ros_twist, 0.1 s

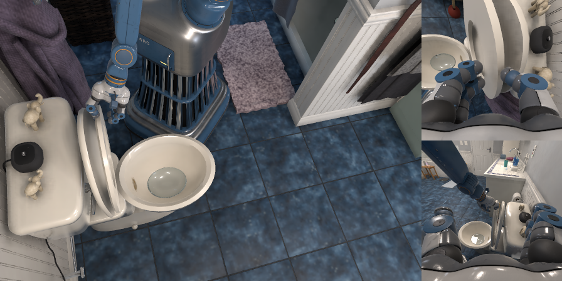R 367 -157 1100, 57 80 -18, 82 -58 0, 115, tips 0 -72 116, 15 70 117, -15 70 117. L 541 72 872, 56 -7 -83, 53 -73 42, 24, tips 0 25 116, 15 -22 117, -15 -22 117. Camera 874 547 1828, -41 -14 -90, -50 86 9

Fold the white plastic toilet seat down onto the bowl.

right_twist: {linear: {x: 0.000, y: 0.000, z: 0.000}, angular: {x: 0.00, y: 0.00, z: 0.00}}
right_gripper: {position: 0.115}
right_thumb: {thumb_x: 0.000, thumb_y: 0.000, thumb_z: 0.000}
right_index: {index_x: 0.000, index_y: 0.000, index_z: 0.000}
right_middle: {middle_x: 0.000, middle_y: 0.000, middle_z: 0.000}
left_twist: {linear: {x: -0.089, y: 0.072, z: -0.017}, angular: {x: -0.31, y: -0.28, z: -0.09}}
left_gripper: {position: 0.023}
left_thumb: {thumb_x: 0.000, thumb_y: 0.000, thumb_z: 0.000}
left_index: {index_x: 0.000, index_y: 0.000, index_z: 0.000}
left_middle: {middle_x: 0.000, middle_y: 0.000, middle_z: 0.000}
